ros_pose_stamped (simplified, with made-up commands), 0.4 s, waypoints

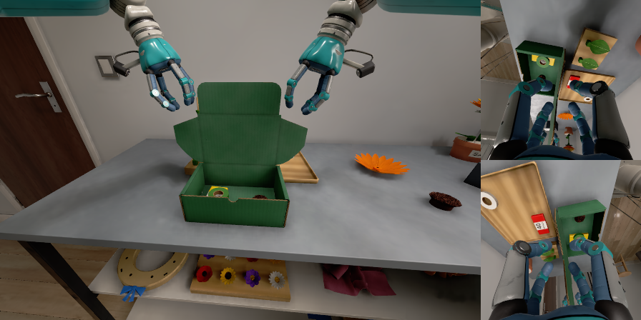R 572 -62 243, -2 34 -94, -62 74 28, 40, tips 0 -27 123, 27 0 123, 0 26 123, -27 0 123. L 554 218 246, 3 -34 -94, 52 81 -28, 40, tips 0 27 124, 26 0 123, 0 -26 123, -26 0 123. Base. Head 8 27. Camera 167 13 302, 88 13 -46, 15 -99 0
right_pose: {position: {x: 0.5720, y: -0.0621, z: 0.2434}, orientation: {x: -0.323, y: 0.931, z: 0.165, w: 0.046}}
right_gripper: {position: 0.0396}
right_thumb: {thumb_x: 0.0000, thumb_y: -0.0268, thumb_z: 0.1228}
right_index: {index_x: 0.0266, index_y: 0.0000, index_z: 0.1233}
right_middle: {middle_x: 0.0000, middle_y: 0.0262, middle_z: 0.1229}
right_ring: {ring_x: -0.0268, ring_y: 0.0000, ring_z: 0.1234}
left_pose: {position: {x: 0.5540, y: 0.2180, z: 0.2461}, orientation: {x: 0.261, y: 0.949, z: -0.163, w: 0.059}}
left_gripper: {position: 0.0397}
left_thumb: {thumb_x: 0.0000, thumb_y: 0.0270, thumb_z: 0.1236}
left_index: {index_x: 0.0262, index_y: 0.0000, index_z: 0.1232}
left_middle: {middle_x: 0.0000, middle_y: -0.0262, middle_z: 0.1232}
left_ring: {ring_x: -0.0262, ring_y: 0.0000, ring_z: 0.1232}
base: {forward: 0.0000, left: 0.0000, turn_left: 0.000}
head: {pan: 0.148, tilt: 0.479}

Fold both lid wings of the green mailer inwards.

right_pose: {position: {x: 0.5733, y: -0.0653, z: 0.2115}, orientation: {x: -0.323, y: 0.931, z: 0.165, w: 0.046}}
right_gripper: {position: 0.0325}
right_thumb: {thumb_x: 0.0000, thumb_y: -0.0243, thumb_z: 0.1223}
right_index: {index_x: 0.0215, index_y: 0.0000, index_z: 0.1223}
right_middle: {middle_x: 0.0000, middle_y: 0.0227, middle_z: 0.1224}
right_ring: {ring_x: -0.0217, ring_y: 0.0000, ring_z: 0.1224}
left_pose: {position: {x: 0.5529, y: 0.2196, z: 0.2132}, orientation: {x: 0.259, y: 0.950, z: -0.163, w: 0.059}}
left_gripper: {position: 0.0285}
left_thumb: {thumb_x: 0.0000, thumb_y: 0.0218, thumb_z: 0.1226}
left_index: {index_x: 0.0207, index_y: 0.0000, index_z: 0.1222}
left_middle: {middle_x: 0.0000, middle_y: -0.0206, middle_z: 0.1222}
left_ring: {ring_x: -0.0206, ring_y: 0.0000, ring_z: 0.1222}
head: {pan: 0.146, tilt: 0.479}
